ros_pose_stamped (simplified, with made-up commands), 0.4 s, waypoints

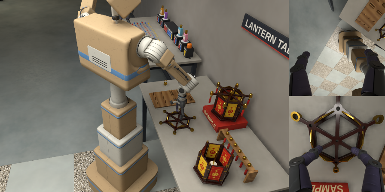R 331 -293 71, -1 1 -100, 58 82 0, 67, tips 0 -42 146, 0 42 147. L 352 282 544, 0 0 -100, 0 -100 0, 126, tips 0 75 146, 0 -74 147. Base. Camera -808 -929 1231, 60 51 -62, 67 -74 2
right_pose: {position: {x: 0.3306, y: -0.2931, z: 0.0711}, orientation: {x: -0.303, y: -0.953, z: -0.002, w: 0.003}}
right_gripper: {position: 0.0672}
right_thumb: {thumb_x: 0.0000, thumb_y: -0.0421, thumb_z: 0.1463}
right_index: {index_x: 0.0000, index_y: 0.0417, index_z: 0.1466}
left_pose: {position: {x: 0.3523, y: 0.2816, z: 0.5442}, orientation: {x: -1.000, y: 0.000, z: 0.001, w: 0.001}}
left_gripper: {position: 0.1261}
left_thumb: {thumb_x: 0.0000, thumb_y: 0.0746, thumb_z: 0.1460}
left_index: {index_x: 0.0000, index_y: -0.0740, index_z: 0.1466}
base: {forward: 0.0000, left: 0.0000, turn_left: 0.000}

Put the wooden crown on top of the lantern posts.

right_pose: {position: {x: 0.3295, y: -0.2905, z: 0.0182}, orientation: {x: -0.300, y: -0.954, z: -0.001, w: 0.000}}
right_thumb: {thumb_x: 0.0000, thumb_y: -0.0428, thumb_z: 0.1456}
right_index: {index_x: 0.0000, index_y: 0.0417, index_z: 0.1465}
left_pose: {position: {x: 0.3521, y: 0.2816, z: 0.5441}, orientation: {x: -1.000, y: 0.000, z: 0.001, w: 0.000}}
